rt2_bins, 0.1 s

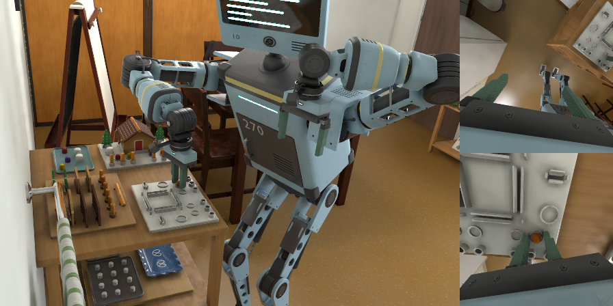R 405 -74 29, 0 0 -100, -2 -100 0, 29. L 316 295 289, 0 0 -100, 0 -100 0, 110. Base. Camera 1170 905 740, -64 -64 -43, -73 68 8

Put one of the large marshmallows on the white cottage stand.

0 128 127 132 128 128 128 187 128 128 128 128 128 128 0 128 128 128
